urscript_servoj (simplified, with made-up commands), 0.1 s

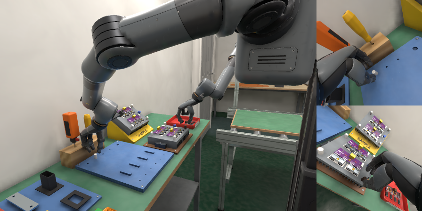R joints 45 83 -102 126 -7 -43 106, 424 -235 84, -1 1 -100, 100 8 -1, 26, tips 17 26 123, 26 69 124, 6 68 124, -13 40 67. L joints 66 45 -92 63 -128 34 -115, 663 193 48, 1 0 -100, -100 -9 -1, 27, tips 17 -25 123, 25 -69 124, 6 -69 125, -13 -40 67. Torso joints 808. Base. Camera 38 665 414, 51 -82 -24, -85 -52 -2
right: servoj([0.7923, 1.4528, -1.7761, 2.1961, -0.1207, -0.7503, 1.8481])
right: rq_move(185)
right: set_thumb([0.017, 0.026, 0.123])
right: set_index([0.026, 0.069, 0.124])
right: set_middle([0.006, 0.068, 0.124])
right: set_ring([-0.013, 0.040, 0.067])
left: servoj([1.1463, 0.7890, -1.6077, 1.1069, -2.2393, 0.5890, -2.0007])
left: rq_move(184)
left: set_thumb([0.017, -0.025, 0.123])
left: set_index([0.025, -0.069, 0.124])
left: set_middle([0.006, -0.069, 0.125])
left: set_ring([-0.013, -0.040, 0.067])
set_torso([0.808])
set_base([0.000, 0.000, 0.0000])

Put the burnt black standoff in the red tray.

right: servoj([0.7773, 1.4381, -1.7729, 2.1726, -0.1366, -0.7430, 1.8589])
right: set_thumb([0.017, 0.025, 0.123])
right: set_index([0.025, 0.069, 0.124])
left: servoj([1.1288, 0.7533, -1.6090, 1.0485, -2.2341, 0.5640, -2.0165])
left: set_thumb([0.017, -0.025, 0.124])
set_base([0.000, 0.000, 0.0002])
